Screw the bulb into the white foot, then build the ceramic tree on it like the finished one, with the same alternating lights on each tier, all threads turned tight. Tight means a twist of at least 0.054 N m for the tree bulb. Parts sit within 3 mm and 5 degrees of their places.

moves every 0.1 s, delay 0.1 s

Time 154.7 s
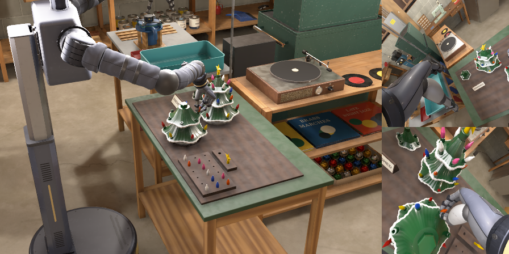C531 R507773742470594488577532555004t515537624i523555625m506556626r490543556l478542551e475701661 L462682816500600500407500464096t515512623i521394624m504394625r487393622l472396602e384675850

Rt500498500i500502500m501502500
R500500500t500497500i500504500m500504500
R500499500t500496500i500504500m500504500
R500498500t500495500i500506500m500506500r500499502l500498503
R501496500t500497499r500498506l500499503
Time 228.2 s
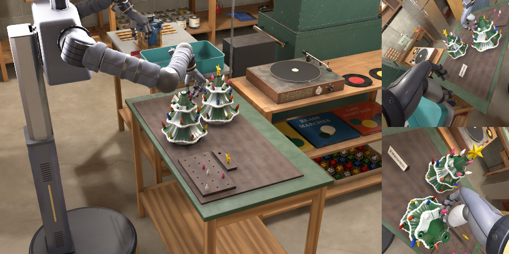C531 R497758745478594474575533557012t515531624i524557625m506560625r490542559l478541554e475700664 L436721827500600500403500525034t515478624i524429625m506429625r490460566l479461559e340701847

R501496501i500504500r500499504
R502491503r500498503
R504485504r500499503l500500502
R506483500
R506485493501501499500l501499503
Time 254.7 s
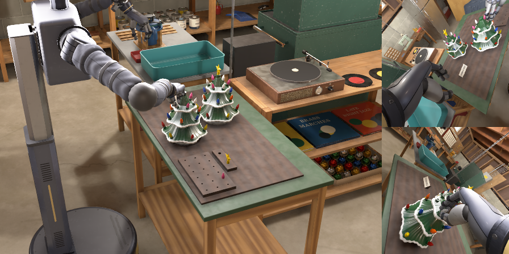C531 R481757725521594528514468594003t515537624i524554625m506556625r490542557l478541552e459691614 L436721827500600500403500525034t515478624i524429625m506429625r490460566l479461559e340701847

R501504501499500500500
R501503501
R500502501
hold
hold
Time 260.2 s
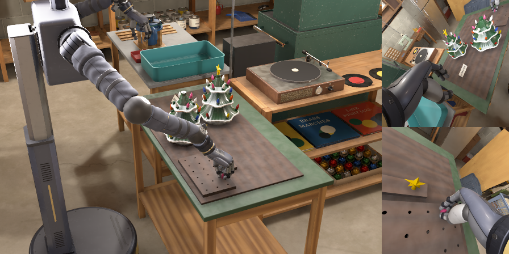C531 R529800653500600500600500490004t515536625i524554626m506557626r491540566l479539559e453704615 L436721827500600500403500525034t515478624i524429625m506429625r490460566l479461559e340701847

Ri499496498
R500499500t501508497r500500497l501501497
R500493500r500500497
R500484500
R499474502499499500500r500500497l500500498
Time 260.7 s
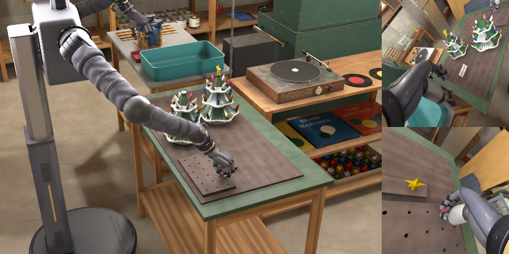C531 R529798653500600500600500490003t515537624i524555626m506557625r490540561l479540555e453703614 L436721827500600500403500525034t515478624i524429625m506429625r490460566l479461559e340701847

R496466506499496499500
R490459514498493498500
R484456522497490498500r499501498l500501498
R480458529496489497500
R476462533496489497500e498485493
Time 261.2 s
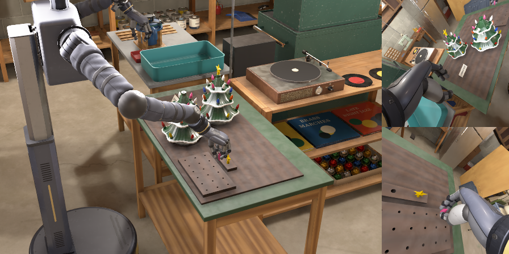C531 R524777660504600496600496502003t515537624i524555626m506557625r490541558l479541552e451694607 L436721827500600500403500525034t515478624i524429625m506429625r490460566l479461559e340701847

R474466536497488497500r500502499
R473470538497488497500
R472473539497489497500
R472475541498489496500
R471477542498488496500
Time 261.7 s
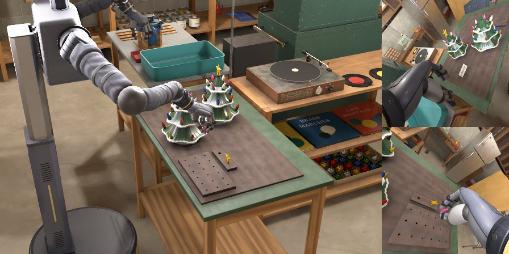C531 R509760681512599492597490524003t515537624i524555626m506557625r490543557l478541552e451690606 L436721827500600500403500525034t515478624i524429625m506429625r490460566l479461559e340701847

R470479543497488496500e514505515
R470481543497489496500
R471483543498489496500
R470486544499489496500
R470488545499488496500e519514532
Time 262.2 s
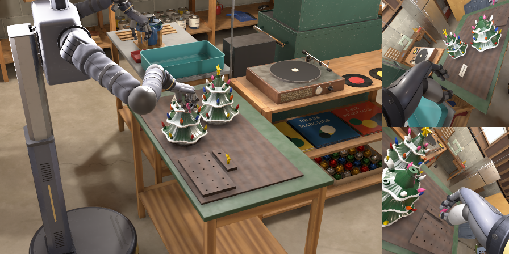C531 R494749704522597491588484544003t515537624i524555626m506557625r490543557l478541552e458695615 L436721827500600500403500525034t515478624i524429625m506429625r490460566l479461559e340701847

R469490545498488496500e520514538
R470493546498489496500e519516542
R472498546499489496500e515518545
R475504544500490496500e511518543
R483513533500493497500e505516533
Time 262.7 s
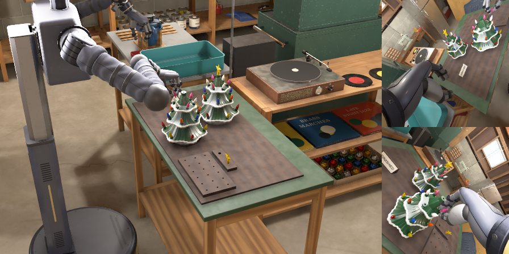C531 R478746729532595494575479563003t515537624i524555626m506557625r490543557l478541552e468703636 L436721827500600500403500525034t515478624i524429625m506429625r490460566l479461559e340701847

R492520521500495498500
R499519510
R503515501
R503508499
R501502499500500500500
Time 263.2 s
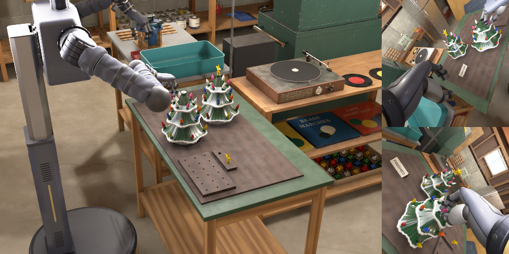C531 R475754737534594496571477567003t515537624i524555626m506557625r490543557l478541552e468710645 L436721827500600500403500525034t515478624i524429625m506429625r490460566l479461559e340701847

hold
hold
R501500501
R503499503
R503499504
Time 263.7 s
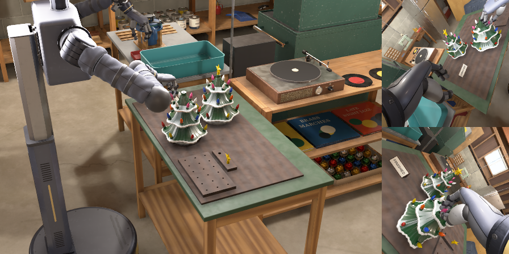C531 R476754737534594496571477567003t515537624i524555626m506557625r490543557l478541552e468710645 L436721827500600500403500525034t515478624i524429625m506429625r490460566l479461559e340701847

R503499504
R503499503
R502498503
R502498503
R503499503
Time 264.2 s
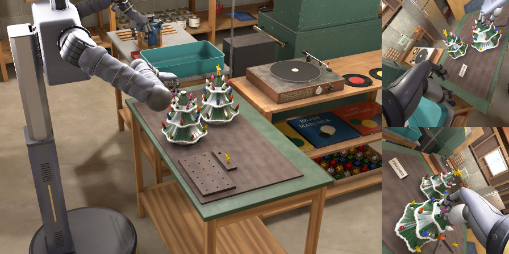C531 R477753739534594496571477567003t515537624i524555626m506557625r490543557l478541552e468710647 L436721827500600500403500525034t515478624i524429625m506429625r490460566l479461559e340701847

R503499503
R503499504
R503499504
R503499503
R503499503
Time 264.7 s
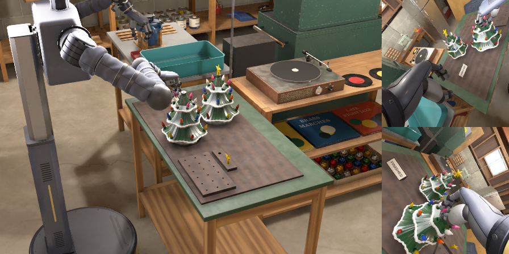C531 R479753741534594496570477567003t515537624i524555626m506557625r490543557l478541552e469710649 L436721827500600500403500525034t515478624i524429625m506429625r490460566l479461559e340701847

R502499503
R502499503501500500500
R503499503
R503499503
R503498504
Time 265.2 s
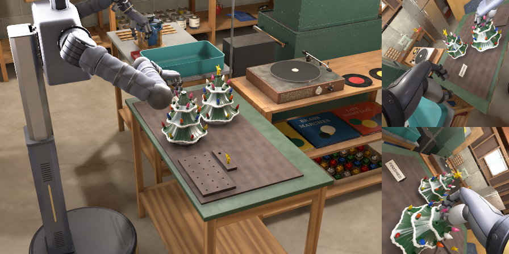C531 R480753743534594497571476567003t515537624i524555626m506557625r490543557l478541552e469709650 L436721827500600500403500525034t515478624i524429625m506429625r490460566l479461559e340701847

R503499504
R503499503
R502499503e502496503
R502499503
R503499503
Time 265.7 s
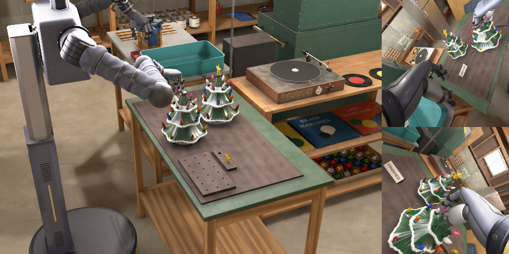C531 R482752745534594497570476567003t515537624i524555626m506557625r490543557l478541552e470709651 L436721827500600500403500525034t515478624i524429625m506429625r490460566l479461559e340701847

R503499504
R503498504
R503498503
R503499503
R502499503
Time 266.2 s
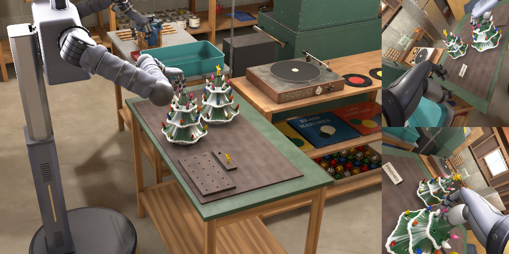C531 R484751747534594497571476567003t515537624i524555626m506557625r490543557l478541552e471708653 L436721827500600500403500525034t515478624i524429625m506429625r490460566l479461559e340701847

R502499503
R503499504
R503499504
R502499503
R502499503
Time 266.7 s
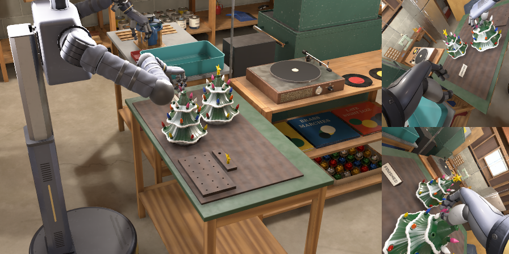C531 R485751749534594497571476567003t515537624i524555626m506557625r490543557l478541552e471708655 L436721827500600500403500525034t515478624i524429625m506429625r490460566l479461559e340701847

R503499503
R503499503
R503499503501500500500
R503499504
R503499503
